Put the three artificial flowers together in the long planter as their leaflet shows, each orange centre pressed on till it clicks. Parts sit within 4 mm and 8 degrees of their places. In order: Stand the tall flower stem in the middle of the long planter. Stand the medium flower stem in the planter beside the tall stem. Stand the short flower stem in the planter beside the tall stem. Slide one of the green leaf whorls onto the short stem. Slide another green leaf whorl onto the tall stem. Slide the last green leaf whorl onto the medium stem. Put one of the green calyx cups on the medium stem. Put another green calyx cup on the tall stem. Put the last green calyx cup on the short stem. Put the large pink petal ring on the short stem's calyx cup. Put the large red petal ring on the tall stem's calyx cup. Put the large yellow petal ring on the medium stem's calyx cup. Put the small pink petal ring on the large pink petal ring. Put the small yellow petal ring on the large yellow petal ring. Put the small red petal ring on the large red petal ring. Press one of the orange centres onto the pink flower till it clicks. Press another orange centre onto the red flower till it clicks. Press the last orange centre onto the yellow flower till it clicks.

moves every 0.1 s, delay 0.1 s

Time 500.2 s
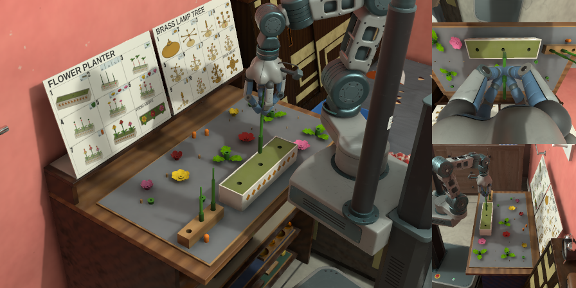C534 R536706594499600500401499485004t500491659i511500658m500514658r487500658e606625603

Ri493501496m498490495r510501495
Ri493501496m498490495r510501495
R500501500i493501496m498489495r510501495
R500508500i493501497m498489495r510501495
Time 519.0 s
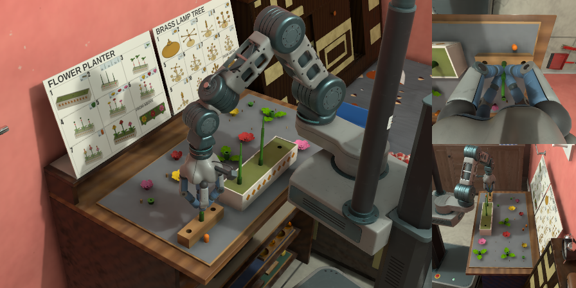C534 R492746538500600500401500484007t500487658i514500658m500512658r486500658e539636569

Rt500500499r500500499
Rt500506497i495500497m500493496r507500496
Rt500508497i492500495m500489494r511500494
Rt500506498i495500496m500492496r508500496
hold
Rr507500497
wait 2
R500491500
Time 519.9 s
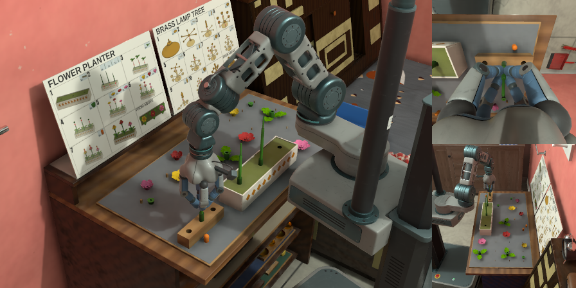C534 R492746538500600500401500484005t500488658i512500657m500512658r488500658e539636569

R500480500
R500470501i494500497m500492496r508500496
R501466504m500491496
R503471512t500506498i493500497r509500496
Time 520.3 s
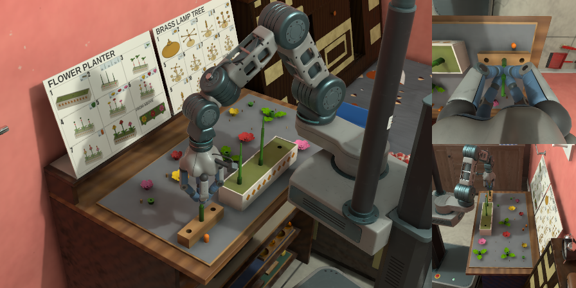C534 R492737538500600500401500484005t500488658i512500657m500512658r488500658e544632572

R505479522t500506497i492500496m500490495r510500495
R507484535
R510485544
R513485548t500506497
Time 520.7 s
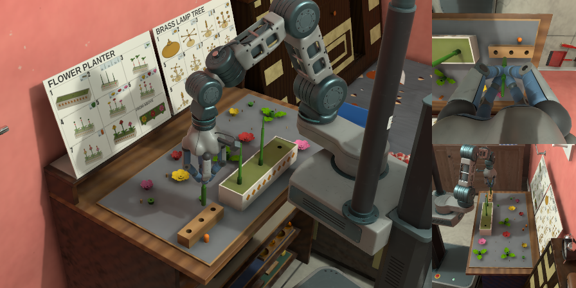C534 R494729547500600500401500484005t500488658i512500657m500511658r488500658e550630579

R515485548
R516485547
R518485547
R522485546
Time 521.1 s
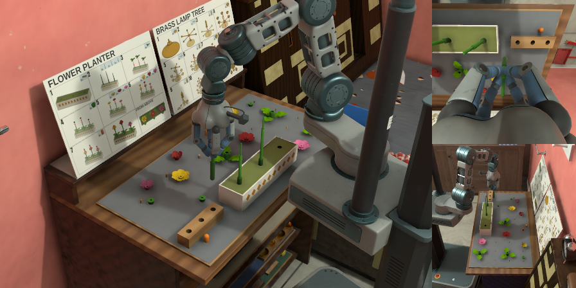C534 R500722568500600500401500484004t500488658i512500657m500511658r488500658e562626590

R525485544
R528485542
R531485540
R534485537
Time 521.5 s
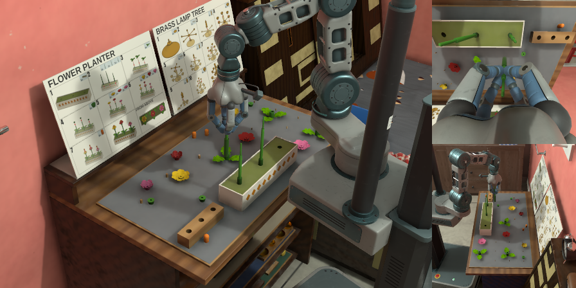C534 R511716587500600500401499484004t500488658i512500657m500511658r488500658e577624598

R536486534
R538488531
R540492529
R541503527
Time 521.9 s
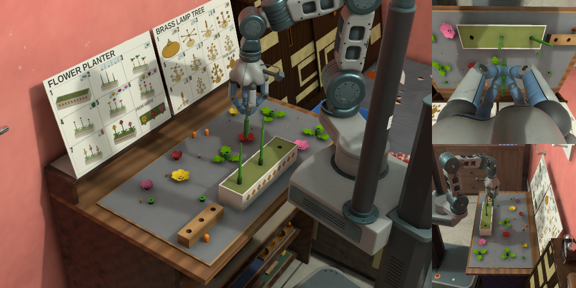C534 R529709603499600500401499484004t500488658i512500657m500511658r488500658e600624601

R541514525
R539519523
R537520520
R529518515
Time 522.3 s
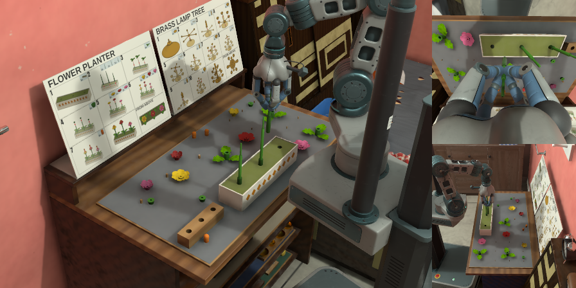C534 R544714613500600500401500484004t500488658i512500657m500511658r488500658e611624599

R519513510e509498500
R509507505e504498503
hold
R500500500
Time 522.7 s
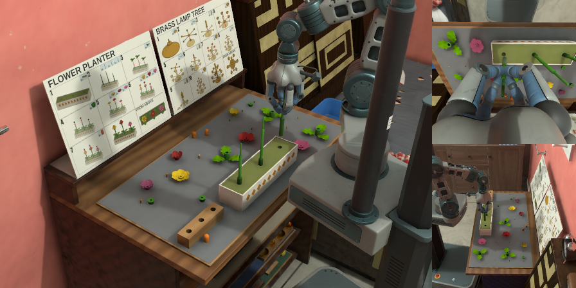C534 R553720617500600500401500484004t500488658i512500657m500511658r488500658e615624599

hold
R500502500
R499509501501501500500
R498516501502500499500
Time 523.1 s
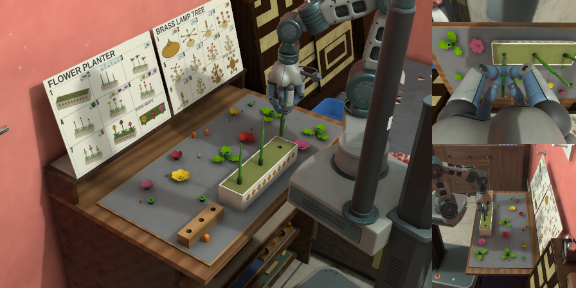C534 R553720617500600500401500484004t500488658i512500657m500511658r488500658e615624599

R498519500
R499518500
R501514500
R500509500
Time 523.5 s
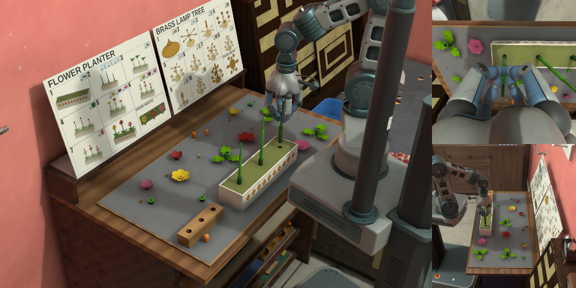C534 R552728618501600502401502484004t500488658i512500657m500511658r488500658e610624600

R500506500
R500504500m499489494
R500504500
R500505500
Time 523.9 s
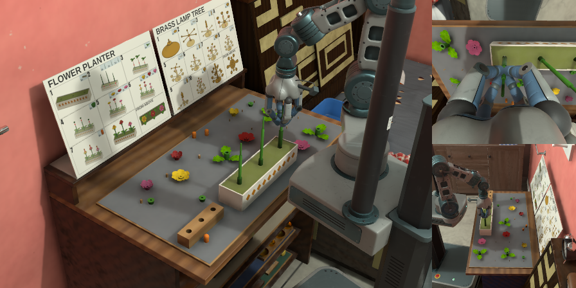C534 R553731618501600502401501484004t500488658i512500657m500511658r488500658e608624601

R500504500
hold
hold
R500505500
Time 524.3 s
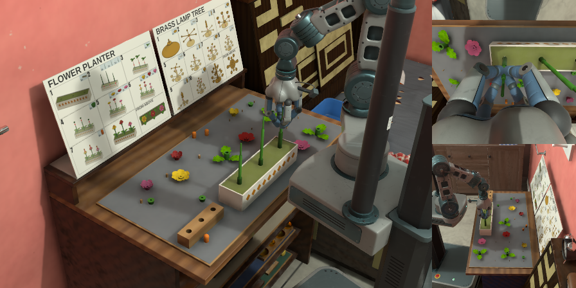C534 R553733618501600502401501484004t500488658i512500657m500511658r488500658e607624601

R500510500i493501497m499489495
R500514500
R500515500
R500514500
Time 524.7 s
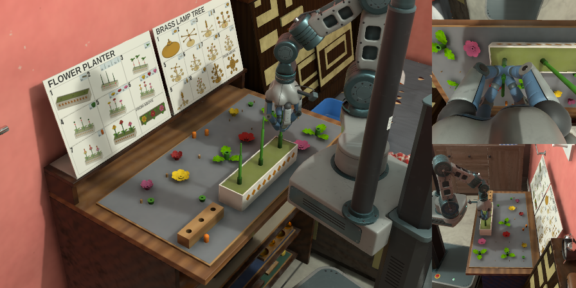C534 R553737618501600502401501484004t500488658i512500658m500511658r488500658e603624602

R500512500
R500507500
hold
Rm499489494
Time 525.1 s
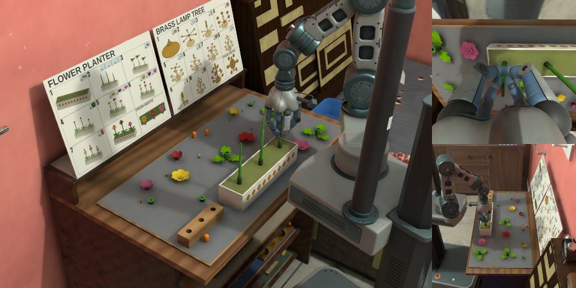C534 R553741618501600502401501484004t500488658i512500658m500511658r488500658e600624603

hold
R500500500t500504498i495500497m499492495r507500496
Rt500501499i498500499m500497499r502500499
Rt500499500i501500500m500501500r499500500
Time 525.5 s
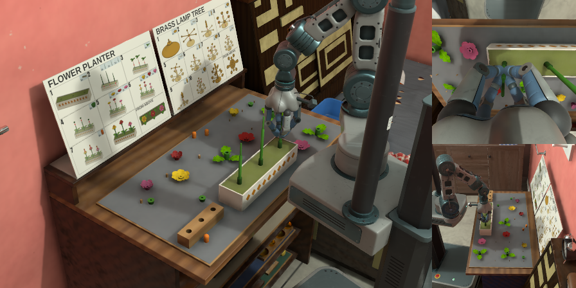C534 R553741618501600502401501484005t500488658i512500658m500511658r488500658e600624603

Rt500497500i503500500m500503500r497500500
Rt500495500i505500500m500505500r495500500
Rt500489499i511500499m500513499r490500499
Rt500492499i508500499m500510499r492500499
Rt500496500i505500500m500506499
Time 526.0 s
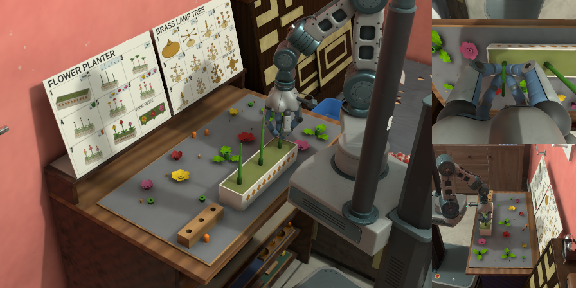C534 R553741618501600502401501484022t500479657i519500657m500520658r480500658e600624603

hold
Rm500499500
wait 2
R500491500r501500500
R500480500500501500500
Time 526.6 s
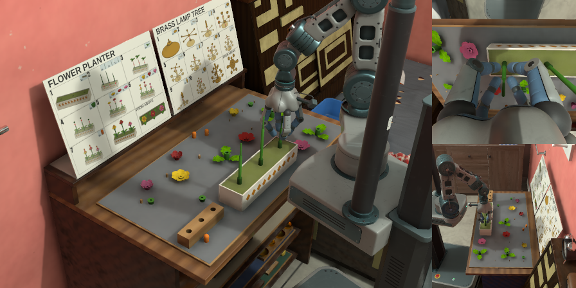C534 R553741618501600502401501484026t500477658i522500658m500522658r477500657e600624603

R500468500500502500500
R500460500500503500500
R502461502500504500500
R505469505499505500500
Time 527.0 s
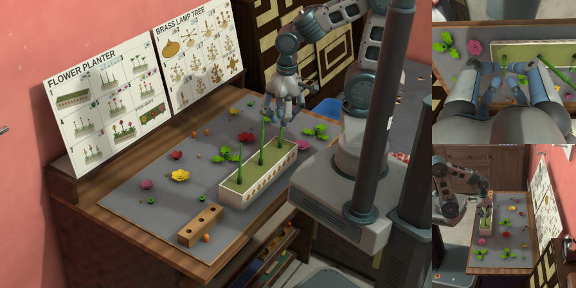C534 R553725618500600502401500488026t500478658i522500658m500522658r478500657e613624599

R511484512499506499500
R518497520500506499500
R525510527500507500500e505498499
R529520531500508500500
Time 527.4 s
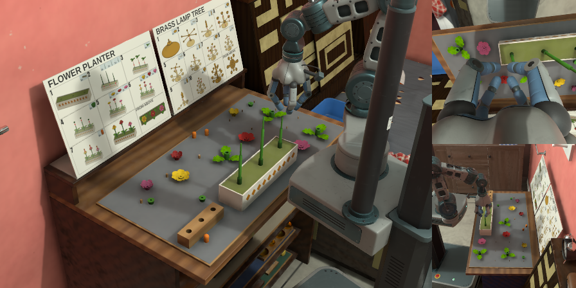C534 R558721624501600501400501496026t500478658i522500658m500522658r478500657e617624598

R532527532500509500500
R529529533500509500500
R529530532500509500500
R531531532500509501500
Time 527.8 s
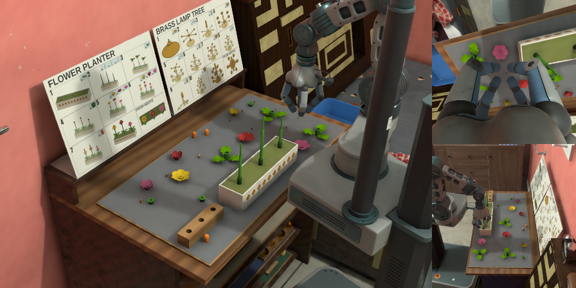C534 R573734639501600500401501510026t500478658i522500658m500522658r478500657e614624602

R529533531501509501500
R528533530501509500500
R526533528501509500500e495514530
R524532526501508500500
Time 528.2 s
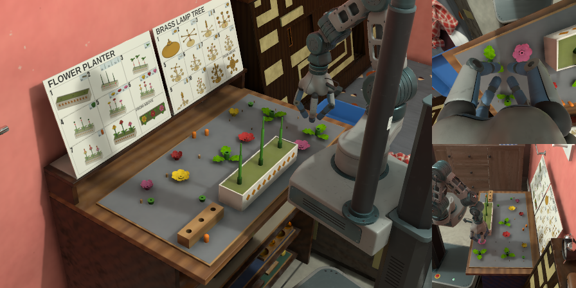C534 R584747651500600499402500522026t500478658i522500658m500522658r478500657e611626610

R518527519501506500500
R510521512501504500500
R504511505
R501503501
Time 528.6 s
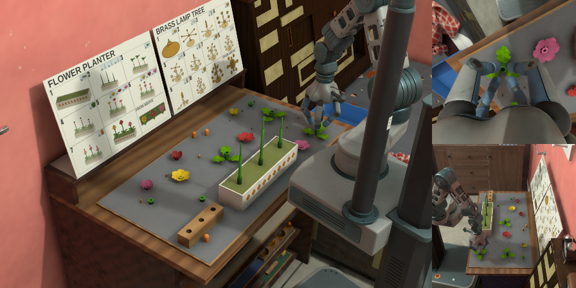C534 R590758658500600500404500530026t500478658i522500658m500522658r478500657e610632622

R500500500
R499500500500500500500
R499500501
R497498505500501500500
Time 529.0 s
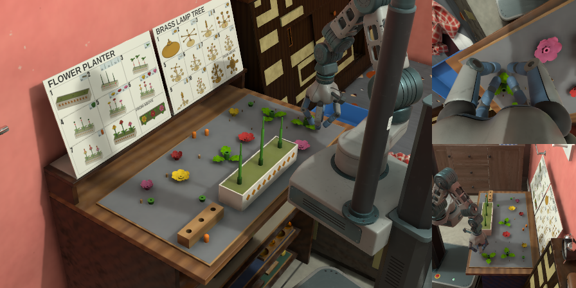C534 R590758658500600500405500530026t500478658i522500658m500522658r478500657e610633622

R494497510500503500500
R490498517500505500500
R487499521500506500500
R489501519500506500500
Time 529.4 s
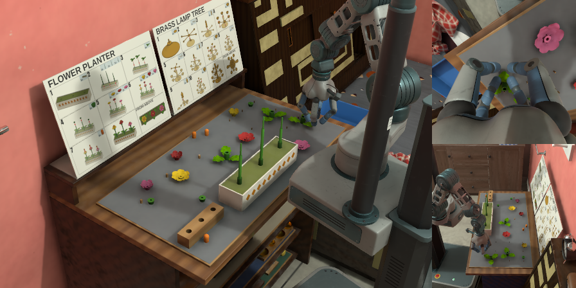C534 R587757663500600500406500535026t500478658i522500658m500522658r478500657e608634624

R492503514500504500500
R496503508
R498501503
hold
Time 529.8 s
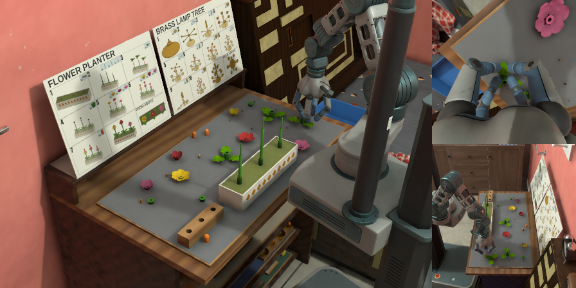C534 R584758668500600500408500539026t500478658i522500658m500522658r478500657e605636629

hold
R496498509500496500500
R492497517500493500500
R490500521500493500500
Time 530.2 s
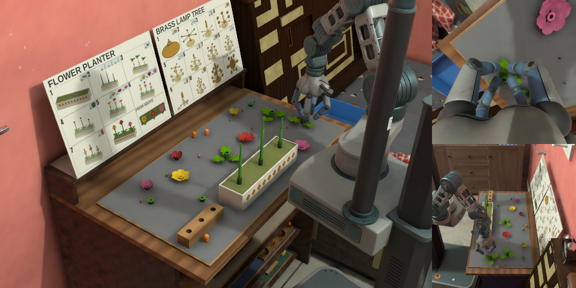C534 R583757671500600500407500536026t500478658i522500658m500522658r478500657e605636630

R491502519500494500500
R495502512500496500500
hold
hold
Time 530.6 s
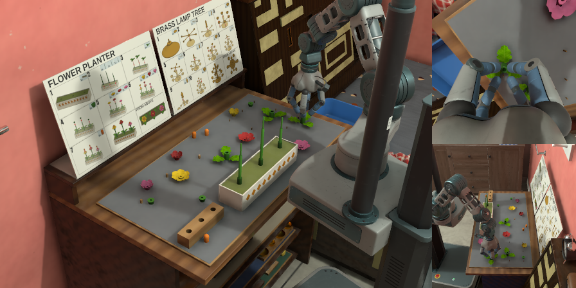C534 R580758677500600499404500529026t500478658i522500658m500522658r478500657e602639634

hold
R499506500
R500512500501501500500
R500514500
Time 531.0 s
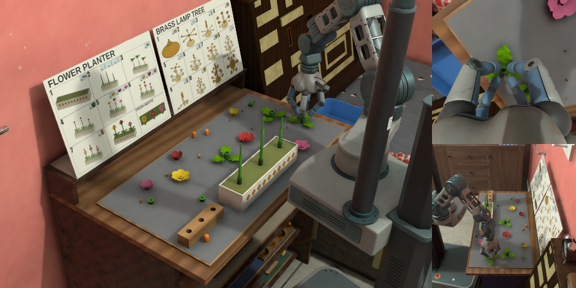C534 R580759677500600500404500529026t500478658i522500658m500522658r478500657e602640635

R500513499
R500508499
hold
hold
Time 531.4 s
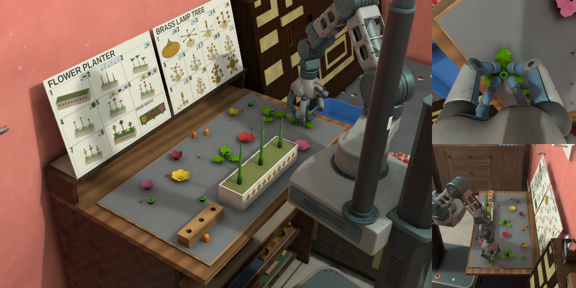C534 R580764677500600500404500529025t500478658i522500657m500522657r478500657e600642637

R500501500m500501500
R500502500
hold
R500502500r499500501
hold
Ri501500500
Rm500502501r498500501
hold
R500501500
hold
Ri501500501
Rr497500501
Rm500503502
Rt500505500i496500501m500497501r503500501
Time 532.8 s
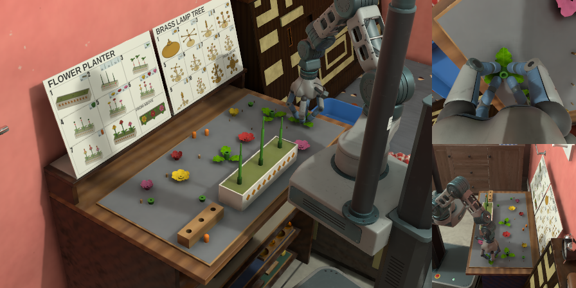C534 R580764677500600501404500529025t500478658i522500657m500522657r479500657e600642637

Ri495500500m500496500r504500500
Rt500506500i494500500m500495500r505500500
Rt500501499i498500499m500499499r501500499
Rt500504498i494500497m500495498r505500498
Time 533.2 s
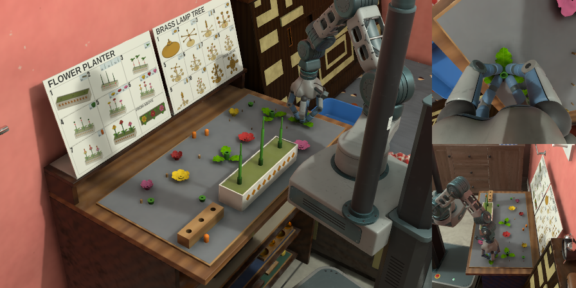C534 R580764677500600500404500529016t500483658i517500658m500518657r482500657e600642637

Rt500506497i491500495m500491496r509500496
R500498500
R500490500t500503499i495500498m500495498r505500498
R499481498
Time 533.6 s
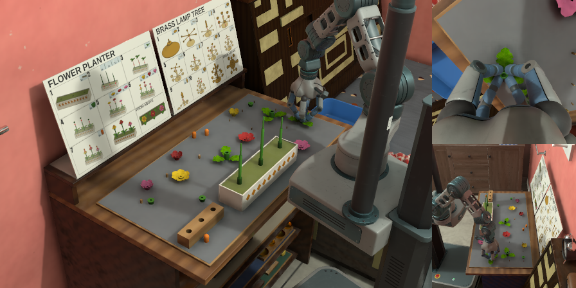C534 R580763677500600500404500529013t500485657i515500656m500516657r484500657e600642637

R496474490500498500500
R491470481499495500500
R487467472499493499500
R483467465500492499500t500504498i493500497m500494497r507500497
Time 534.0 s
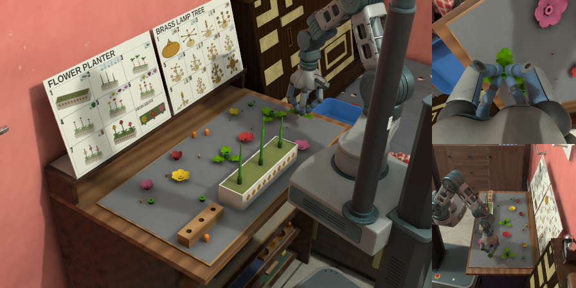C534 R577750670500600500403500523013t500484657i516500657m500516657r484500657e603633626

R482467461500491500500m500493497
R482466460499490500500i492500496m500492496r508500496
R482466460499491500500t500504498
R481467460499491500500
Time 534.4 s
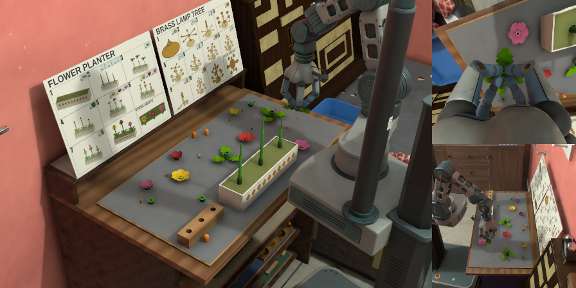C534 R570737655500600501401500512013t500484657i515500657m500516657r484500657e606627614

R481467460499490500500
R482467460499491500500
R481471458499491499500
R480477456499491499500
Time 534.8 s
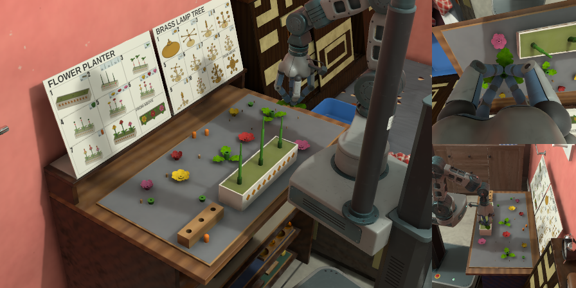C534 R562723638500600501400500499013t500484657i515500657m500516657r484500657e613624601

R479484457499491500500
R481490460498492500500
R486498470498494500500
R491505482499497500500
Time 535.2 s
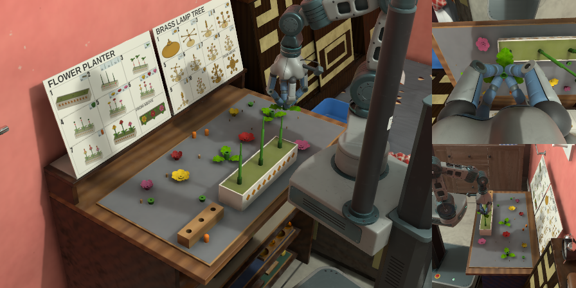C534 R554717621500600501401500486013t500484657i515500657m500516657r484500657e617624598

R496506492i494500497m500494497r506500497
Rt500503499i496500498m500495498r505500498
hold
hold
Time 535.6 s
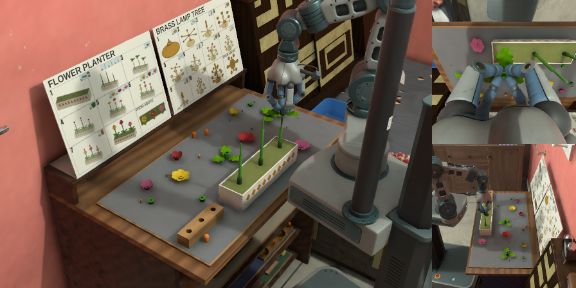C534 R553719618500600500401500485013t500484657i516500657m500516657r484500657e616624599

R500503500500497500500
R500506499500494500500
R500510499
R501513500
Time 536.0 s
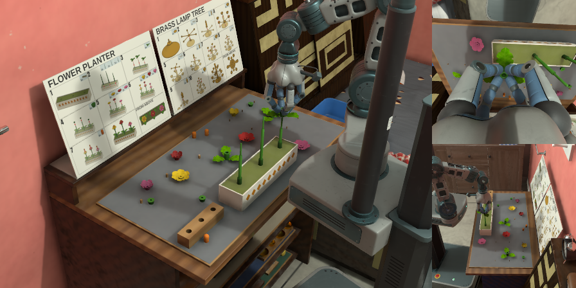C534 R553720617500600500402500480013t500484657i516500657m500516657r484500657e615624599

R501517500
R500519500
R500518500
R500515500t500504498i494500498m500493497r507500497
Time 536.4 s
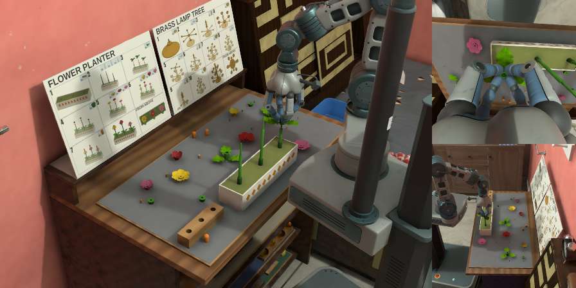C534 R553729617500600500402500480013t500484657i516500657m500516657r484500657e611624600

R500512500i493500497r508500496
R500509500t500503498i496500498m500495497r505500497
hold
Rt500503499
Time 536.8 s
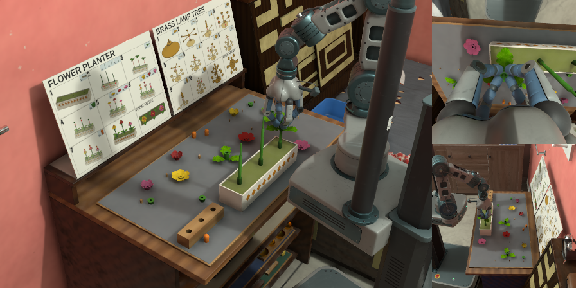C534 R553733617500600500402500480013t500484657i516500657m500516657r484500657e608624601

R500500500m500495498r505500498
hold
R500501500
R500506500
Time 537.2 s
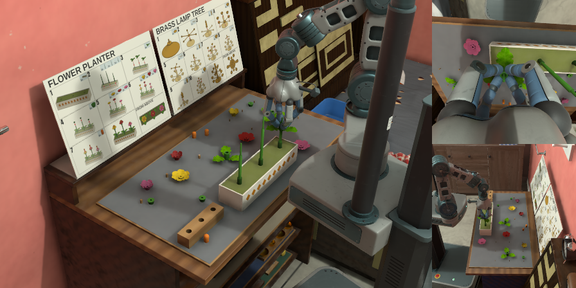C534 R553733617500600500402500480013t500484657i516500657m500516657r484500657e608624601

R500512500
R500518500
R500521500
R500519500
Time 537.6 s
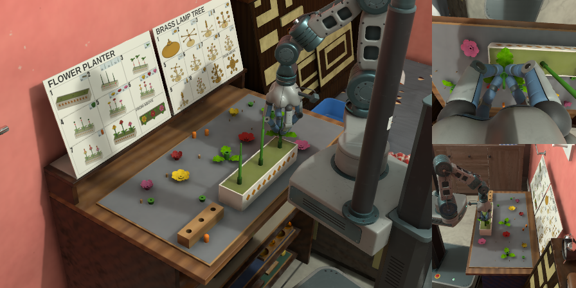C534 R553739617500600500402500480013t500484657i516500657m500516657r484500657e604624602

R500515500t500504498i494500498m500493497r507500497e491504504
R501508500i493500497r508500496e497503502
Ri494500497r507500497e500502500
R499500500i495500498m500495498r506500498
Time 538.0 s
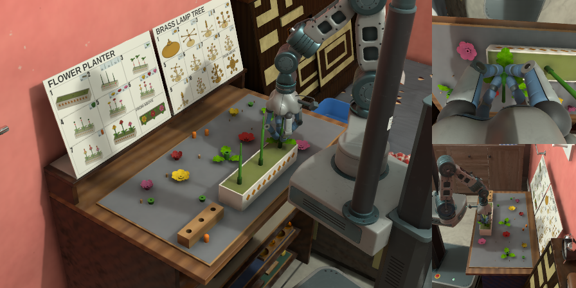C534 R553744617500600500402500480013t500484657i516500657m500516657r484500657e599625604

Rt500503499i496500498r505500498
hold
hold
R500499500m500496498
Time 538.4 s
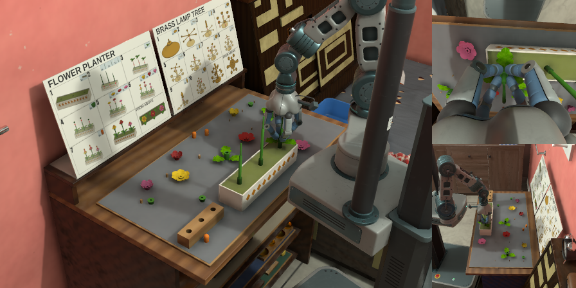C534 R553744617500600500402500480013t500484657i516500657m500516657r484500657e599625604

Rt500501499i498500499m500498499r502500499
R500498500t500499500i501500500m500501500r499500500
R499496500t500497500i503500500m500503500r497500500
R499489500t500495500i505500500m500505500r495500500
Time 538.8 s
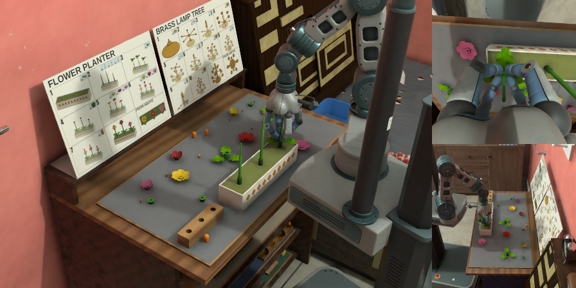C534 R553743617500600500402500480015t500483657i517500657m500517657r483500657e600625604

R500480500t500496500m500504500r496500500
R501467500500498500500t500497500
R501458500500496499500i502500500
R500459502500494499500t500499500
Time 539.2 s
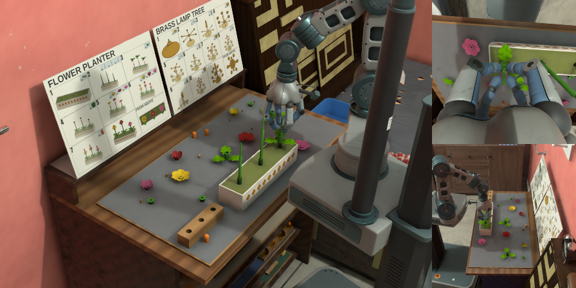C534 R553732617499600500403500478024t500479657i521500657m500522657r479500657e607624602

R499467506500493500500
R499480515500493500500r499500500
R500493526500494499500
R499506537500492499500
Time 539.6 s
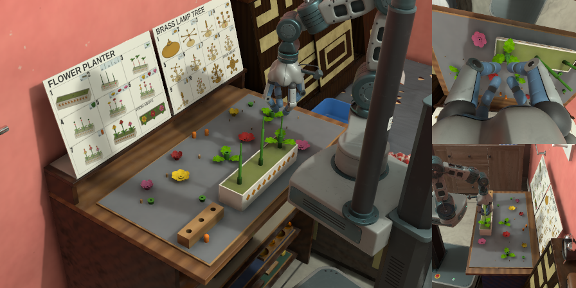C534 R553721622499600500405500468025t500478657i522500657m500522657r478500657e615624599

R499514545500490500500
R500520549500490500500
R500524549500490500500
R499525548501489500500e477511529
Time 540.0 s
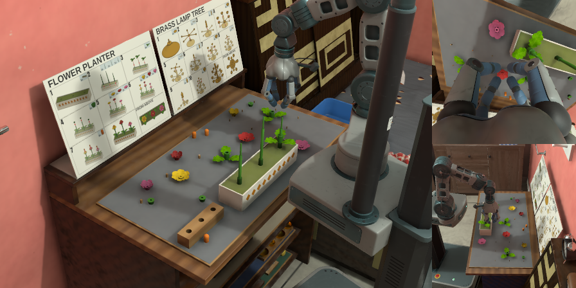C534 R553727641500600499410500455025t500478657i522500657m500522657r477500657e605625605

R499526548501489500500
R501527547501489501500
R499528547501489501500
R499529546502489501500
